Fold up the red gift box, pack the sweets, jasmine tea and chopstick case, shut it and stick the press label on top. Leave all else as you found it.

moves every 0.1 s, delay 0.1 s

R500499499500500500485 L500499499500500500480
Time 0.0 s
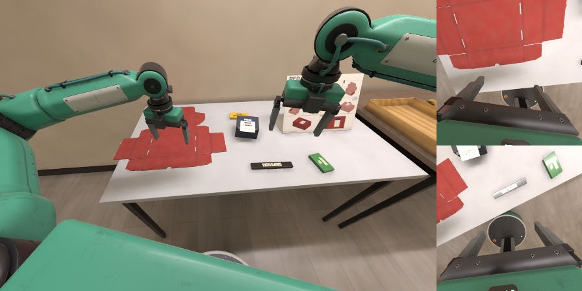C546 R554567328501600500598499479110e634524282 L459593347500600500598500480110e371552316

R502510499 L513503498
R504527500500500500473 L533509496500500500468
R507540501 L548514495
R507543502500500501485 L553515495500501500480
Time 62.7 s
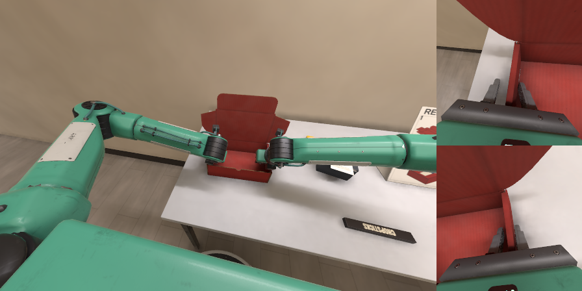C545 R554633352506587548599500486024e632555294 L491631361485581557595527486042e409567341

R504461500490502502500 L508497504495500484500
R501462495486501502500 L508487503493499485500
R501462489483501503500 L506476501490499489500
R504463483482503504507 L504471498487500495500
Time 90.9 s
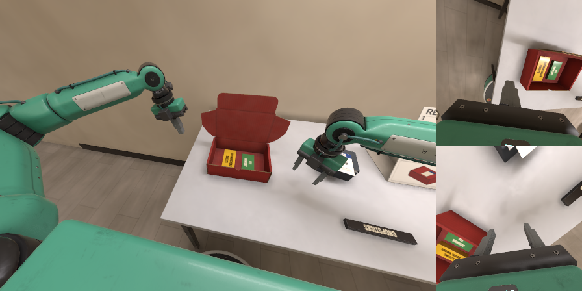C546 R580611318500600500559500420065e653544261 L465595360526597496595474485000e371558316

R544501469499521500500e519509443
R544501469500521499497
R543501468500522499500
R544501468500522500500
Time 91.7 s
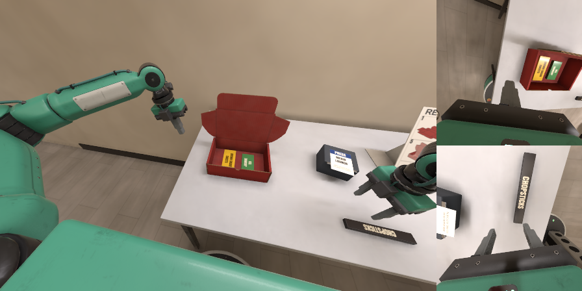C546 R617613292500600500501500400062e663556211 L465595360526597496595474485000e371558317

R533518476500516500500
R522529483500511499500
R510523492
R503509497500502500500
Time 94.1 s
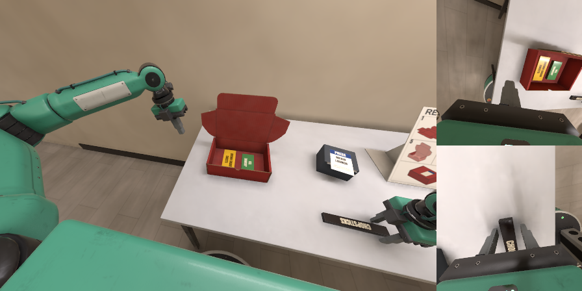C546 R632634281500600500476500403050e660561195 L465595360525597496596474485000e371558317

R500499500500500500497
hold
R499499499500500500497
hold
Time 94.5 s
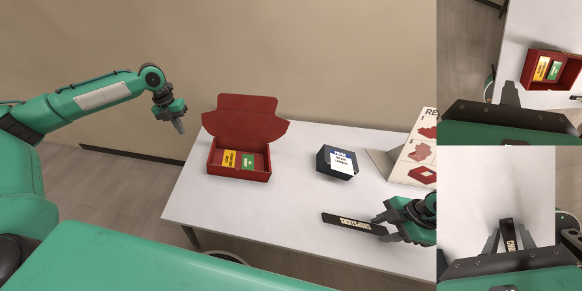C546 R632634282500600500476500403044e660561195 L465595360525597496596474485000e371558317

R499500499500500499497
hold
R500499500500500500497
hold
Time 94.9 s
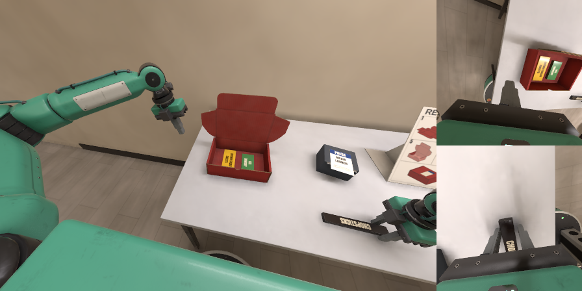C546 R631634282500600500476500403035e660561195 L465595360525597496596474485000e371558317

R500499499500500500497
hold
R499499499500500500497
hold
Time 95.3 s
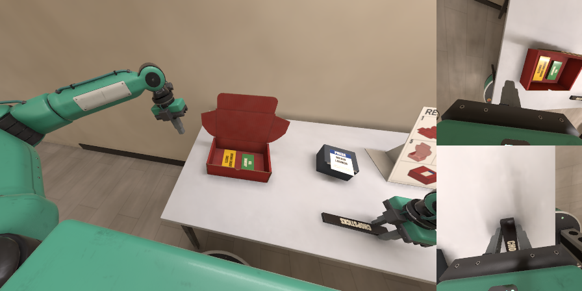C546 R632634282500600499476500403032e660561195 L465595360525597496596474485000e371558317

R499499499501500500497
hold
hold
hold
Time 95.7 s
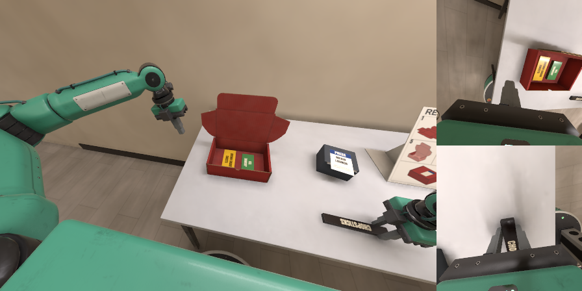C546 R632634281500600500476500403030e660561194 L465595360525597496596474485000e371558317

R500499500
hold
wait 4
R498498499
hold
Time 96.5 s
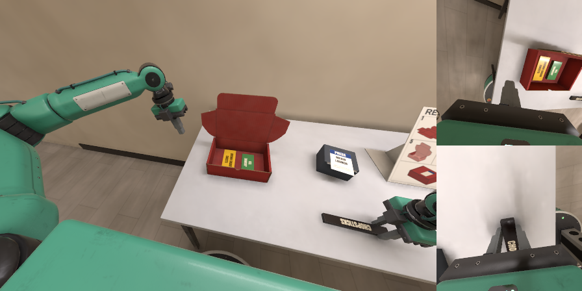C546 R631634282500600500476500403030e660561195 L465595360525597496596474485000e371558317

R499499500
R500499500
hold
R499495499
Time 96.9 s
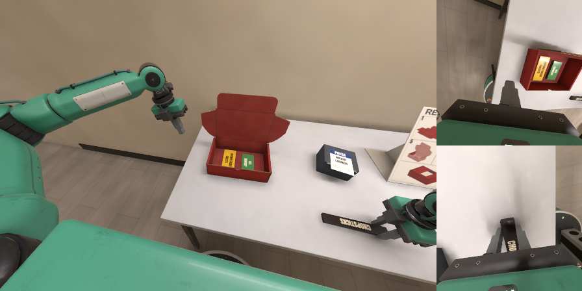C546 R631634282500600500476500403030e660561195 L465595360525597496596474485000e371558317

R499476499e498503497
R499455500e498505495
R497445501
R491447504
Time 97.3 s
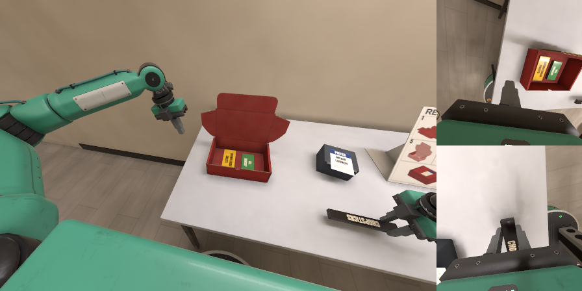C546 R631619282500600501476501403030e660562193 L465595360526597496596474485000e371558317

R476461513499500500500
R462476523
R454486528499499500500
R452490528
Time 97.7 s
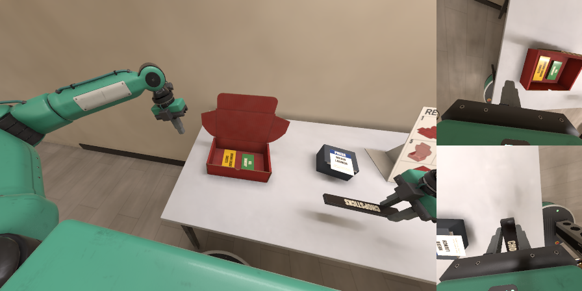C546 R618607290501600500476500403030e663556209 L465595360525597496596474485000e371558317

R451491528500499501500e501477561
R452491528501499501500e496475561
R452490528501498500500e491475563
R452491528e487479563
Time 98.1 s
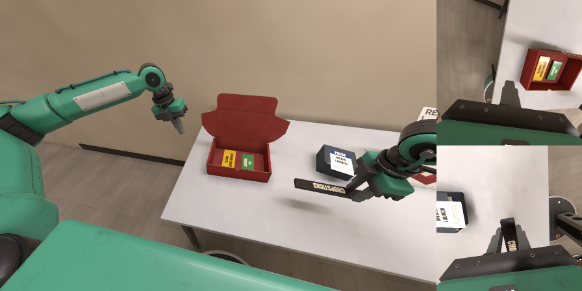C546 R598604302501600500478500402030e661547234 L465595360525597496596474485000e371558317

R452492529500499501500e482481563
R452494529500499501500e478483561
R452496528e474486559
R452499528e471489557
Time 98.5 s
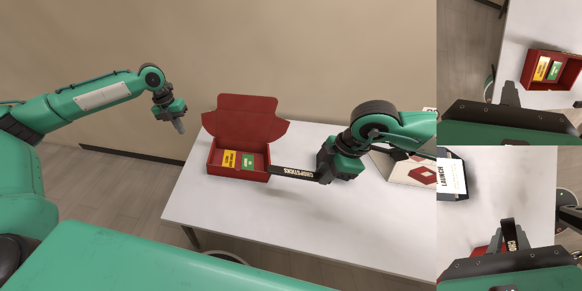C546 R578601314501600499479500402030e653539260 L465595360525597496596474485000e371558317

R452502528501499501500e468492554
R452505528e465495552
R453507528500499501500e463499549
R453507529500499500500e461502547
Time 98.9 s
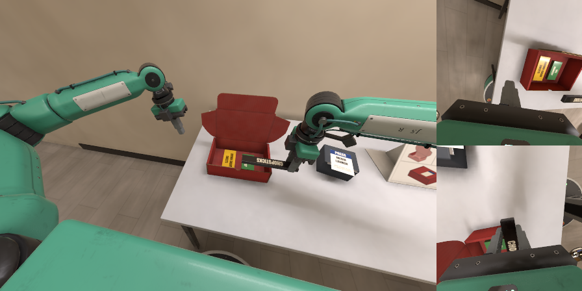C546 R561603325500600500480500402030e643537276 L465595360525597496596474485000e371558316

R453508529500498500500e460503543
R453508528e459504539
R453508528501499501500e457505536
R454509528e456507533
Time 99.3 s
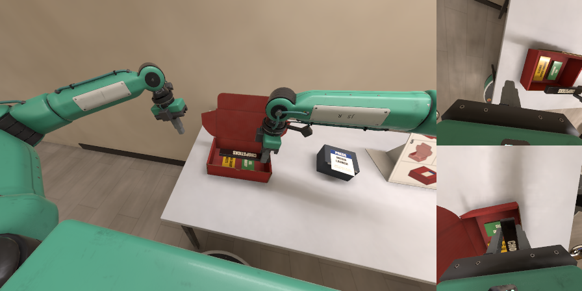C546 R538607339501600499482499402030e621537298 L465595360526597496596474485000e371558316

R458514526501499501500e458511529
R465519522e465515523
R480514513e479510513
hold
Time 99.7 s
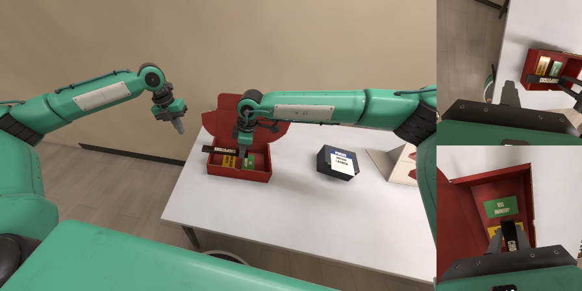C546 R524614347500600499483499401030e606541308 L465595360526597496595474486000e371558316

hold
hold
hold
hold
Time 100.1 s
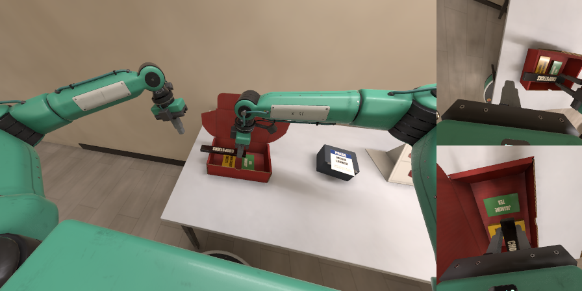C546 R524614348500600500483500401030e606541308 L465595360526597496595474485000e371558316

R501500499
hold
hold
hold
R520498496
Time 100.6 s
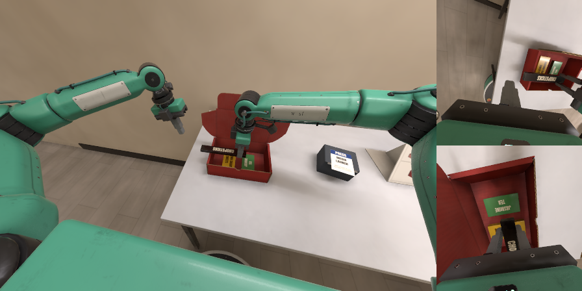C546 R524614348500600500483500401030e606541308 L465595360526597496595474485000e371558316

R537497493
R542499493
R534503493
R521514496
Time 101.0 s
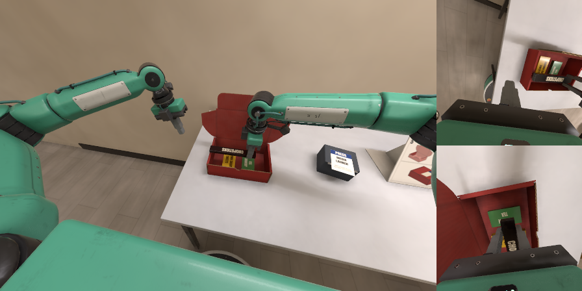C546 R537614346500600500483500401030e618542301 L465595360526597496596474485000e371558316

R510524497
R503529499
R501527499
R500520499
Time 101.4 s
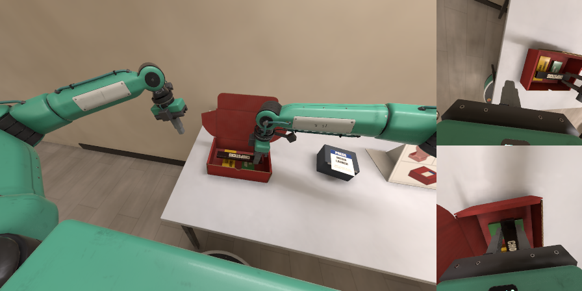C546 R541624345500600500483500401030e620548301 L465595360526597496595474485000e371558316

R500512499
R500505499
R500501499500499500516
hold
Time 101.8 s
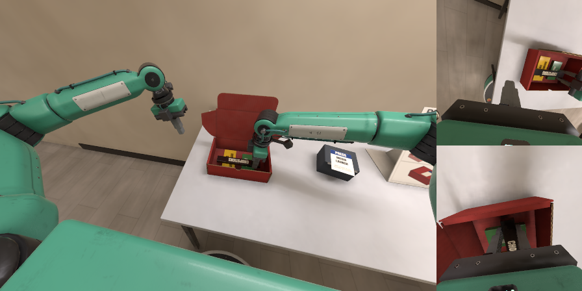C546 R541629345500600500483500401030e620550301 L465595360526597496595474485000e371558316

R501499499
hold
hold
hold
R500477499e499486499
